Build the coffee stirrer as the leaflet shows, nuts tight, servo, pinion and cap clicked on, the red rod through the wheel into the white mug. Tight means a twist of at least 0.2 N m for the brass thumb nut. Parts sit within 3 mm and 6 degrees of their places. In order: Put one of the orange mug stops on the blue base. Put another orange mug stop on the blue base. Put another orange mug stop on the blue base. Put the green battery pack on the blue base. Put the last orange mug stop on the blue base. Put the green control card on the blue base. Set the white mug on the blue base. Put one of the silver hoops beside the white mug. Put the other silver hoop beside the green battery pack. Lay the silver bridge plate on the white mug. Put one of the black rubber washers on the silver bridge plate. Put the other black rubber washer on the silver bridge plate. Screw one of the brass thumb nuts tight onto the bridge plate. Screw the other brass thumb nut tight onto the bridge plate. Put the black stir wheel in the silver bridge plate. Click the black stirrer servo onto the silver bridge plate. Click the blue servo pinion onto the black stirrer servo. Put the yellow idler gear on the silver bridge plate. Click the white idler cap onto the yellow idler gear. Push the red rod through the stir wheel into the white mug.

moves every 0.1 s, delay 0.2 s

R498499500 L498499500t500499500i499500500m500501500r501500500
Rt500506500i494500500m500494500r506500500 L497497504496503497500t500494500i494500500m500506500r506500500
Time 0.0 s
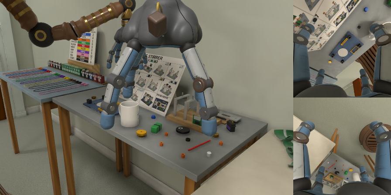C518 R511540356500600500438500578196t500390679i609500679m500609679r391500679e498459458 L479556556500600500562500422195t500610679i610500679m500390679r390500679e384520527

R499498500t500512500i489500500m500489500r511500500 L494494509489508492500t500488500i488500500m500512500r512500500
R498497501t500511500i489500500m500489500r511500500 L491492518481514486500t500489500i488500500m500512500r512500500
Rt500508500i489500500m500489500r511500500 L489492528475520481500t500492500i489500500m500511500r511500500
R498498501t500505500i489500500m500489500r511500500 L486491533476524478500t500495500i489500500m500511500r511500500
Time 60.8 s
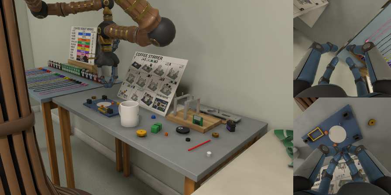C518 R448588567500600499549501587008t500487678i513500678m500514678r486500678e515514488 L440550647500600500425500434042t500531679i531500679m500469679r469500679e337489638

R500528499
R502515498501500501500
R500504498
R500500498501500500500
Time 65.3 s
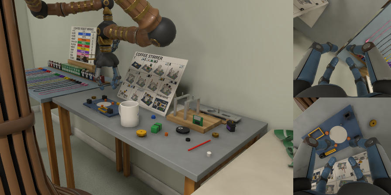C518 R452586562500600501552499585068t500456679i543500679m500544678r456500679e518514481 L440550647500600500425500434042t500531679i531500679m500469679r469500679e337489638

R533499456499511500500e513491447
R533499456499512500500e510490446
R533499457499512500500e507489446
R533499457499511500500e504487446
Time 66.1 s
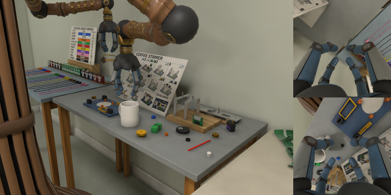C518 R482584525500600501578499563072t500454679i545500679m500546679r454500679e527505431 L440549647500600500425500434042t500531679i531500679m500469679r469500679e337489638

R533498457500511500500e489480450
R532499458500511500500e487480452
R532501458499511500500e485481456
R532506459499511500500e482484461
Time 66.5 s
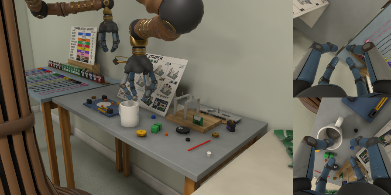C518 R497583506500600501587500549072t500454679i545500679m500546679r454500679e524497406 L441550647500600500425500434042t500531679i531500679m500469679r469500679e337489638

R529513462500510500500e481488467
R520527472500508499500e484500481
R512539484500504499500
R504537494
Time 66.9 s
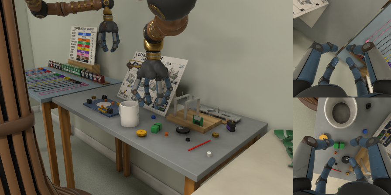C518 R511586488500600500594500533072t500454679i545500679m500546679r454500679e516489387 L441549647500600500425500434042t500531679i531500679m500469679r469500679e337488638

R500527499
R499513500
hold
R498499499
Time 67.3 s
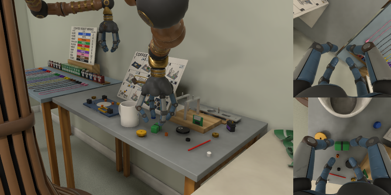C518 R515602484500600500595500530072t500454679i545500679m500546679r454500679e511495386 L441550647500600500425500434042t500531679i531500679m500469679r469500679e337488638

R499499499500501500500
R499501500t500503500i498500500m500498500r502500500
R497507501t500505500i495500500m500496500r505500500
R496513501499500500500t500505500m500496500
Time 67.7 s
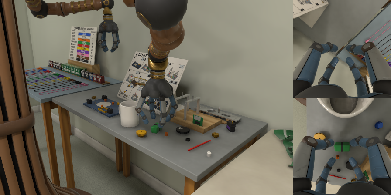C518 R514603484500600500596500529072t500454679i545500679m500546679r454500679e511495386 L441549647500600500425500434042t500531679i531500679m500469679r469500679e337488638

R497514501t500505500i495500500m500496500r505500500
R499513500t500505500i495500500m500496500r505500500
R499508499t500505500i495500500m500496500r505500500
Rt500505500i495500500m500496500r505500500
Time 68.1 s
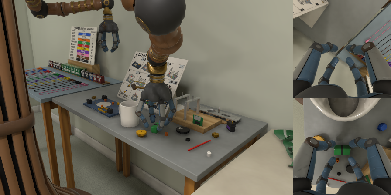C518 R514608485500600499596500529062t500460679i541500679m500542679r459500679e510498388 L441550647500600500425500434042t500531679i531500679m500469679r469500679e337488638

Rt500505500i495500500m500496500r505500500
Rt500505500i495500500m500496500r505500500
Rt500505500i495500500m500496500r505500500
Rt500505500i495500500m500495500r505500500
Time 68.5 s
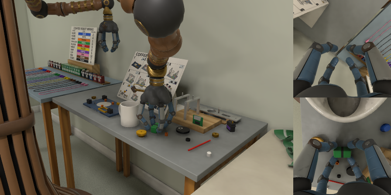C518 R514610484500600499596500529051t500467679i535500679m500537679r465500679e510499389 L441549647500600500425500434042t500531679i531500679m500469679r469500679e337488638

Rt500500499i495500500m500495500r500499500
Rt500502499i499500499m500499499r502499499
Rt500507497i493500497m500493497r509499496
Rt500512495i487501493m501487494r516499493
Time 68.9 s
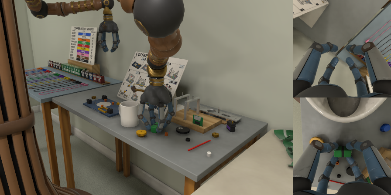C518 R513610484500600499596500529044t500470679i530499679m500533679r467501680e510499389 L441549647500600500425500434042t500531679i531500679m500469679r469500679e337488638

Rt500513494i483501492m501483492r519498491
hold
Ri487504494m503487494r517494492
Ri489507495m505489495r517492492
